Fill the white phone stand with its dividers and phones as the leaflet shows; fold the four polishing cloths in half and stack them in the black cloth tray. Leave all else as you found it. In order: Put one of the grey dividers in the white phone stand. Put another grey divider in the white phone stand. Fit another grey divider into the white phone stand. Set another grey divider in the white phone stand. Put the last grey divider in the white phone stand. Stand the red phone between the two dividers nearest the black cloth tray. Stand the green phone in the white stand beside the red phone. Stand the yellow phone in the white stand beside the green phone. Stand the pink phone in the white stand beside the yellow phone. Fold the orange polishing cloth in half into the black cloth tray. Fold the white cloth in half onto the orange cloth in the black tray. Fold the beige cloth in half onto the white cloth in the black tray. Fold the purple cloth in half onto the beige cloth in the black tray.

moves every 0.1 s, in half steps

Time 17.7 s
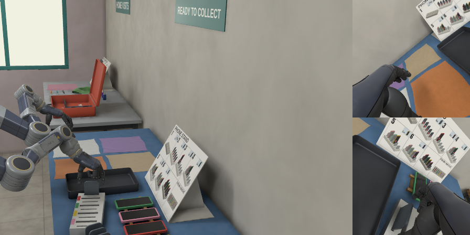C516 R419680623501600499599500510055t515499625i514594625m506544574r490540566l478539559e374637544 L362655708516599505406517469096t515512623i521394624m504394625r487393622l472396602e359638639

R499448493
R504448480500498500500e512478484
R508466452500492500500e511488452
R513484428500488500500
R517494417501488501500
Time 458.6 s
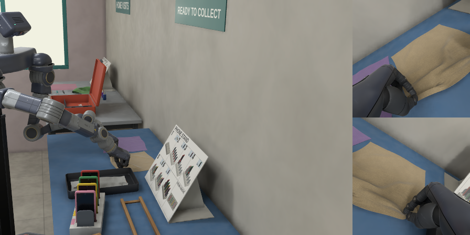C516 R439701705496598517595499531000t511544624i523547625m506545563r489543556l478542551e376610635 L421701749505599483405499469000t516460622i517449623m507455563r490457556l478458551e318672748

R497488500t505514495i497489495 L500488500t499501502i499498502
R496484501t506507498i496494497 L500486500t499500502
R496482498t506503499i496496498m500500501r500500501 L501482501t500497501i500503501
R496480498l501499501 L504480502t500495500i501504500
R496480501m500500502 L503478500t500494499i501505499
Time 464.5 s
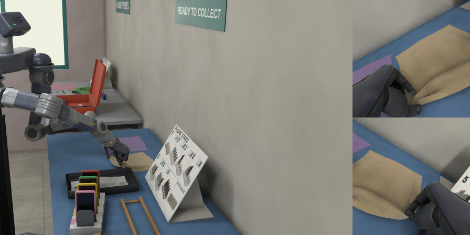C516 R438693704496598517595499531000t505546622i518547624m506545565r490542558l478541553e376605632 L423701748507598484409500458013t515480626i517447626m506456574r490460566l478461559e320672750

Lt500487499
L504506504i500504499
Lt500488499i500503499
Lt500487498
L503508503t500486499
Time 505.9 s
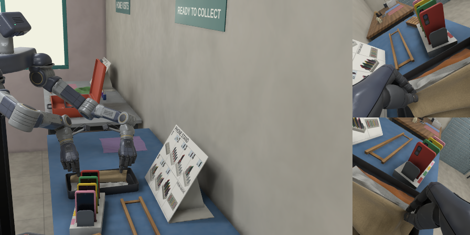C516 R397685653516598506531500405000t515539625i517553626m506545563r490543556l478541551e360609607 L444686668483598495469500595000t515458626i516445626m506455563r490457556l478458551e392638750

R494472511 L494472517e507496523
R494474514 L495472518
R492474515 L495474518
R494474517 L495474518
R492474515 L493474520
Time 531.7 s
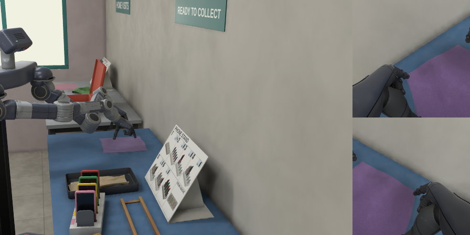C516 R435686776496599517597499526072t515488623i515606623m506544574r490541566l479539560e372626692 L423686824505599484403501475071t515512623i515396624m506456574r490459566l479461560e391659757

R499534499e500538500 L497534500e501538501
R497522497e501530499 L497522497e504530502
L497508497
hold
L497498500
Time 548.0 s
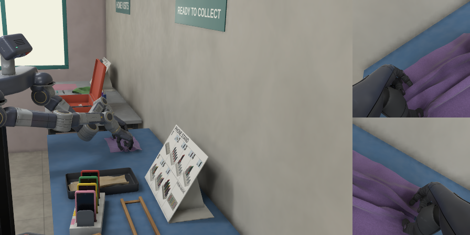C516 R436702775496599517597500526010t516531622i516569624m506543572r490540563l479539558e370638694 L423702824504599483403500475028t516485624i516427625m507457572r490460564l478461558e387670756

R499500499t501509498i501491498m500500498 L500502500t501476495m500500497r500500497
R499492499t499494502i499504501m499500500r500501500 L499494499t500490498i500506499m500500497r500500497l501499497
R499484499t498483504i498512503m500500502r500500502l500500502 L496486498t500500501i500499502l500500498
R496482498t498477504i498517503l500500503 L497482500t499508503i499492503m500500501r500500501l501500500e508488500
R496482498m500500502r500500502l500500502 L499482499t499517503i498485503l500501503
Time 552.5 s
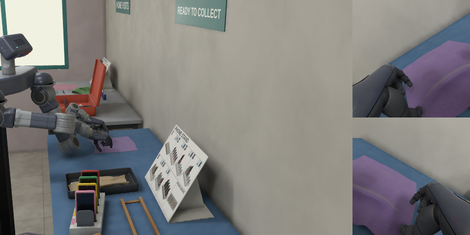C516 R409699768524594524592470524029t515516625i515578625m506543574r490540566l479539560e378635675 L396699817532594491408529476030t515485624i515422625m507457574r490460565l479461560e363690751

R494504500
Rt499492499
Lt499508500
R497502500 L496502498
R497492500t500492500e500490500 L496492498e499490499
R497476500e499474501 L496476498e499474499
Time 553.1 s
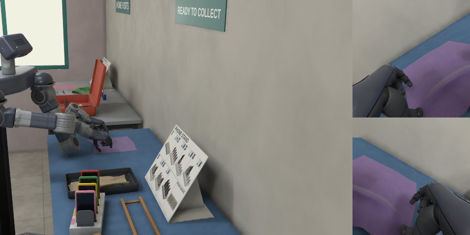C516 R409699768523594524593471524034t515511624i515578625m506543574r490540566l479539560e378635675 L396698817532594490408529476035t515489624i515422625m507457574r490460565l479461560e362689751

R497458500t500498500e500460500 L497460500t500501500e500460500
R497446500t500505500e501452499 L497448500t500495500e503456503
R500446500t500506500e501452499 L499446499t500493500e504456504
R500454500t500505500e500458500 L499456499e503458500
R499460499e500460500 L499460499e500460500
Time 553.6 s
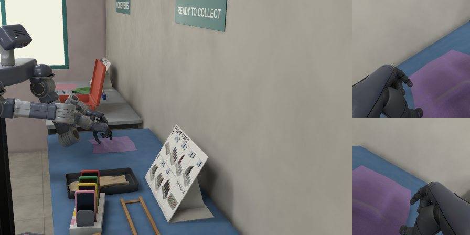C516 R409686769523594524592471524032t515514624i515578625m506543574r490540566l479539560e378623675 L395686817532594491408529476032t514486624i515422625m507457574r490460565l479461560e363678751

R496460498e500460500 L499460499e500460500
R497458500e500460500 L497458500e500460500
R497460500e500460500 L497458500e500460500
R497468500e500464500 L499466499e496460496
R499480499e499474501 L499480499e495468491
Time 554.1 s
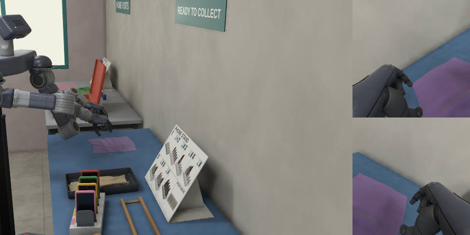C516 R408675769523594524592471524031t515514624i515578625m506543574r490540566l479539560e378612675 L396675817532594490408529475031t514485624i515422625m507457574r490460565l479461560e363667751

hold
hold
hold
L497498500
R496498498
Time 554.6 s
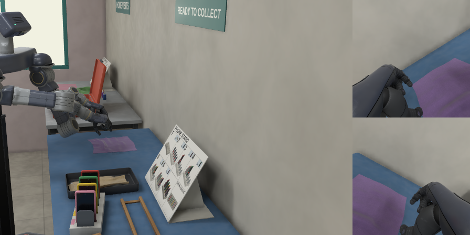C516 R409675769523594524592471524031t515514624i515578625m506543574r490540566l479539560e378610675 L396675817532594490408529475031t514485624i515422625m507457574r490460565l479461560e362665750

R499502499 L499502499
R504510502 L503510500
R510518502 L507518502
R514524503 L511524503
R518530505 L514532503
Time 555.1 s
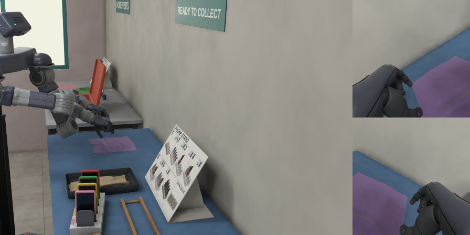C516 R412679769523594524592471524031t515514624i515578625m506543574r490540566l479539560e378613676 L398679818532594490408529475031t514485624i515422625m507457574r490460565l479461560e362665749

R522538507 L517538504
R524544508e491518519 L520542504
R527546508 L522546507
R525544507 L520546507e502498493
R518542505 L514542503e502498493
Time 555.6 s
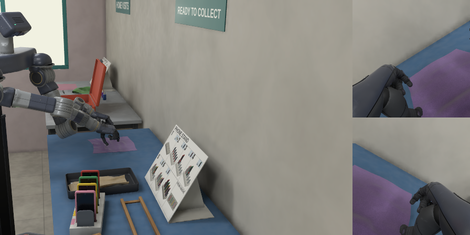C516 R419692772523594524592471524031t515514624i515578625m506543574r490540566l479539560e375619681 L404692819532594490408529475031t514485624i515422625m507457574r490460565l479461560e361665747

R507536502 L507536499e499500493
R501530499 L501530499
R499524499 L497524500
R497518500 L497516500
R499510499 L499508499
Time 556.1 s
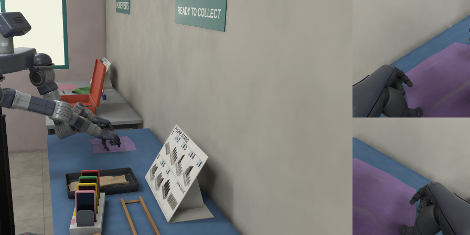C516 R420699772523594524592471524031t515514624i515578625m506543574r490540566l479539560e372624683 L405699820532594490408529475031t514485624i515422625m507457574r490460565l479461560e360666746

R499502499 Lt501499500
Rt500501501
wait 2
R504502499 L504502499
R508502500 L508502500
R511502503t500501500 L511502503
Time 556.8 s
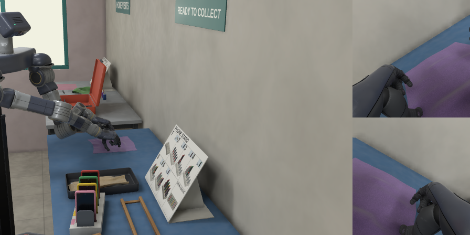C516 R420699772523594524593471525031t515514625i515578625m506543574r490540566l479539560e372624684 L405699820532594491407529476032t514486624i515422625m507457574r490460565l479461560e360666746

R513502505 L514502503
R511504503t500503499 L514502503t501497500
R513504502t501504499 L513504502
R513504502t501505499 L513504502t500495500
R511502503t500504500 L513504502t500494500
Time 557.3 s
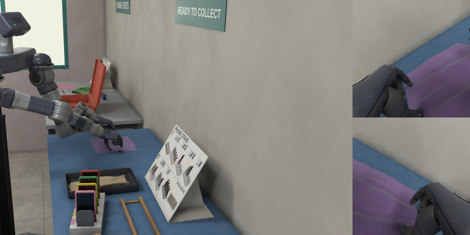C516 R423699773523594524593471524031t515515624i515578625m506543574r490540566l479539560e371625685 L408699821532594490407528475034t516489624i515422625m507457574r490460565l479461560e361665747

R510500505 L514504503t500493500
R511500503 L514504503t500492500
R510500505 L511502503
R508500503 L513502502t499493499
R508500503 L511502503
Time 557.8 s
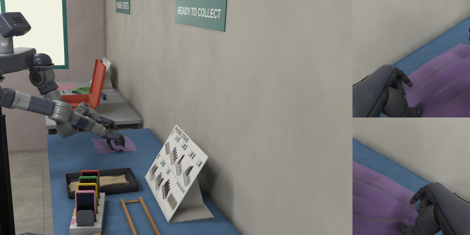C516 R426699774523594524593471524029t515516624i515578625m506543574r490540566l479539560e370625687 L411699821532594490407529476028t516482624i515422625m507457574r490460565l479461560e362665748

R510500502t500501500 L508500503
Lt498499500
Lt498501500
Lt499501501
Rt499500500 Lt499502501
Lt499503501
hold
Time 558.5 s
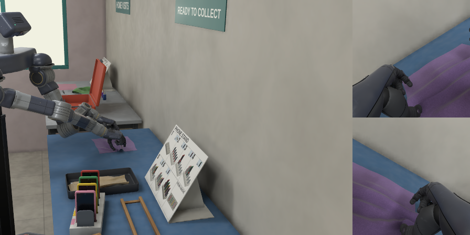C516 R427699774523594524593471524029t515516624i515578625m506543574r490540566l479539560e370625688 L412699822532594490408529475027t515481625i515422625m507457574r490460565l479461560e363665749

R499498499 L499498499t499504500
R499494499 L499494499t499505500
R500488500e504488499 L499490499t499505500
R497486500500498503500t500499500e507486502 L497486500500500500500
R497488500498498507500t501508500i500492500 L496488498500498506500t500490500i500508500
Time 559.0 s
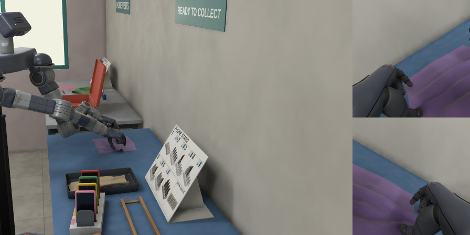C516 R427697775522595524593473525029t514516624i515578625m506543574r490540566l479539560e371623687 L412697822531594490407528475032t514486625i515422625m507457574r490460565l479461560e363664749

R499494499497498511500t501503500i500496500 L496494498497498511500t501495499i501503500
R497498497497498514500t501513498i501488498m500500498r500501498l500500498 L496498498495498515500t502486498i502512499m500500498r500499499l500500498
R497496500495496515500t500504500i500495500m500501500r500500501l501500500 L496498498496496517500t501495500i500504500m500500501r500500501l501500500
R499496499495496515500i500496500r500500501l500500501 L496496498496496517500t500498500i499503500r500500501l500500501
R497496500495496515500i500501501l500500501 L497496497495496515500i499499500l500500501
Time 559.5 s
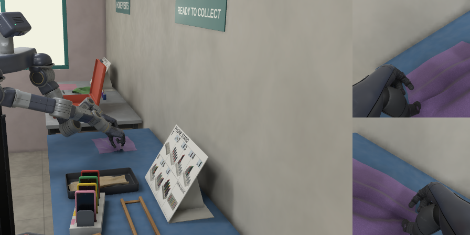C516 R427697774508598520595487529016t515525624i515568625m506544574r490540566l479539560e371621688 L411697822517598487405513472016t515475624i515431625m507457574r490460566l479461560e365663750

R499498499497498514500t501510498i501490498m500500499r500500499l500500499 L496498498495496513500t500490498i501511498m500500498r500500498l500500499
R497498500497498511500t500502500i500499500m500500501r499500500l500500499 L496500498497498511500t500498500i500502500m499500500r500499500l501500500e514492503
R496500498498498510500t500506499i500494499m500499500r500500499 L496498498498498510500t501494499i501506499m500500499r500500499l500500499
R496498498498498507500t499496501i499504501m500500501r500500501l500500501 L497498497497498508500t500504501i499496501m500499501r500500501l500500501
R496500498498498504500
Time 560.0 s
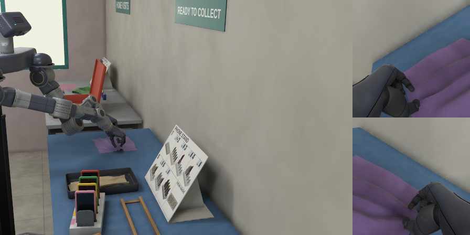C516 R426697774498598518595497531010t515529624i515564625m506543574r490540566l478539560e371621689 L410697821508598484405503469010t515471624i516435625m507457574r490460566l478461559e368662751

Li499496501
L497498500
Ri500501500
hold
R499500499 L499502499
R499504499 L497506497
R499508499 L496508498
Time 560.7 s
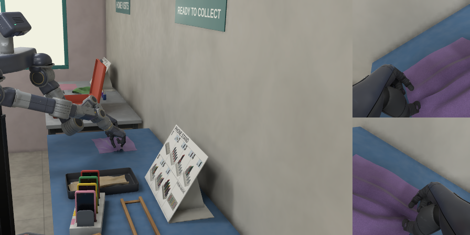C516 R426698774497598518595497531014t515526624i515567625m506544574r490540566l478539560e370622690 L410698821508598484405503469014t515474624i515433625m507456574r490460566l479461560e368662751

R499510499 L496510498
R499510499 L496512498
R499510499 L496512498
R499510499 L496510498
R499510499 L497508497501500501500
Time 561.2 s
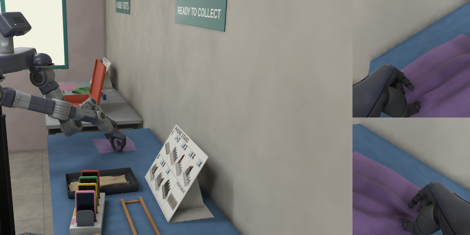C516 R426701774497598518595497531014t515526624i515567625m506544574r490540566l478539560e369624691 L409701821508598484405503469014t515474624i515433625m507456574r490460566l479461560e366663750

R497506500 L497504497
hold
hold
R500500500t501504500i500496500 L500502500t500497501i500504500
R503500500 Li500505500
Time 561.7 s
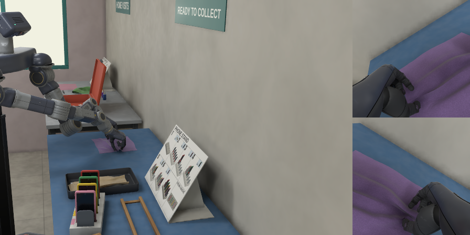C516 R426701774497598518595497531012t515527624i515565625m506544574r490540566l478539560e368624692 L409701821508599485405503469013t515473625i515435625m507456574r490460566l479461560e366663750

Rt501505500i500495500 L501502499t500495500i500505500
R503500500500500500500t500505500i500495500 L503504500t500493499i501505500
R504500502t500505500i500495500 L506504500t500497499i501505500
Rt500505500i501495500 Li501505500
R501500501t500506500i501495500 L506502500i500505500
